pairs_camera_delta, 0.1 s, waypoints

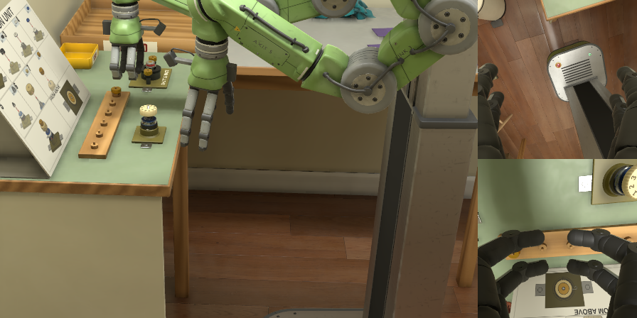R -257 -192 1797, -2 88 48, -9 48 -88, 22, tips 19 -20 130, 18 18 130, -18 18 130, -18 -18 130. L -59 -69 1481, -6 84 55, 32 -50 80, 126, tips 18 74 147, 18 -74 147, -18 -74 147, -18 74 147. Base. Camera 795, 2 -88 -48

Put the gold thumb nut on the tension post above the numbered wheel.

R: position x=-36 y=-2 z=+80 rotation rx=+0.9 ry=-32.3 rz=-17.6 grip=+2 thumb thumb_x=+0 thumb_y=+0 thumb_z=+0 index index_x=+0 index_y=+2 index_z=+1 middle middle_x=+0 middle_y=+3 middle_z=+1 ring ring_x=+0 ring_y=-2 ring_z=+1 | L: position x=-1 y=+0 z=+0 rotation rx=-0.1 ry=+0.0 rz=+0.0 | base forward=+0 left=+0 turn_left=+0.0
